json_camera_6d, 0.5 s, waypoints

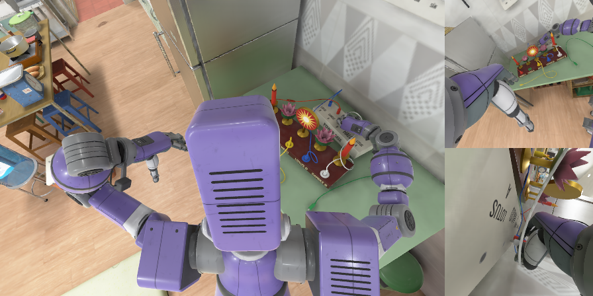R 570 -142 960, 31 -60 73, -95 -14 28, 1, tips 14 35 105, 18 57 108, 7 45 63, -10 43 55. L -142 40 586, 17 49 85, -63 72 -29, 96, tips 15 12 123, 21 -106 124, 4 -106 125, -13 -107 122. Base. Camera 924, -17 -49 -85
{"right": {"position": [0.570, -0.142, 0.960], "rotation": [0.068, 0.784, 0.617, -0.948, -0.141, 0.284], "gripper": 0.001, "thumb": [0.014, 0.035, 0.105], "index": [0.018, 0.057, 0.108], "middle": [0.007, 0.045, 0.063], "ring": [-0.010, 0.043, 0.055]}, "left": {"position": [-0.142, 0.040, 0.586], "rotation": [0.758, 0.487, -0.434, -0.629, 0.722, -0.289], "gripper": 0.096, "thumb": [0.015, 0.012, 0.123], "index": [0.021, -0.106, 0.124], "middle": [0.004, -0.106, 0.125], "ring": [-0.013, -0.107, 0.122]}, "base": [0.000, 0.000, 0.000]}

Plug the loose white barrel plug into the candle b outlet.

{"right": {"position": [0.572, -0.137, 0.967], "rotation": [0.062, 0.786, 0.615, -0.949, -0.144, 0.279], "gripper": 0.000, "thumb": [0.019, 0.050, 0.098], "index": [0.022, 0.041, 0.098], "middle": [0.007, 0.045, 0.063], "ring": [-0.010, 0.042, 0.056]}, "left": {"position": [-0.142, 0.040, 0.585], "rotation": [0.763, 0.481, -0.432, -0.624, 0.723, -0.296], "gripper": 0.096, "thumb": [0.015, 0.012, 0.123], "index": [0.021, -0.106, 0.124], "middle": [0.004, -0.106, 0.125], "ring": [-0.013, -0.107, 0.122]}, "base": [0.001, 0.000, 0.000]}
